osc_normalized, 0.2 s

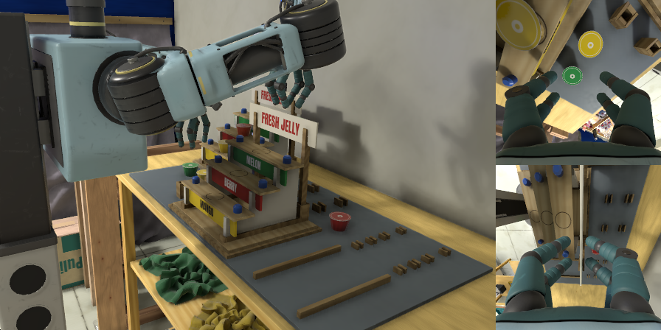R 478 -55 298, -7 4 -100, 100 -1 -7, 20, tips 19 -18 131, 19 18 131, -19 19 131, -19 -18 131. L 408 297 126, 0 -1 -100, -82 -57 1, 59, tips 18 38 131, 19 -38 131, -19 -38 131, -19 38 131. Base. Camera -164 -862 477, 53 79 -31, 84 -55 3

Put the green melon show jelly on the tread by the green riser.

[-0.020, -0.279, -0.002, -0.014, -0.022, 0.000, 0.64, 0.000, 0.000, 0.000, 0.000, 0.000, 0.000, 0.000, 0.000, 0.000, 0.000, 0.000, 0.000, 0.002, 0.077, -0.204, 0.009, 0.006, 0.137, -0.07, 0.000, 0.000, 0.000, 0.000, 0.000, 0.000, 0.000, 0.000, 0.000, 0.000, 0.000, 0.000, 0.000, 0.000, 0.000]
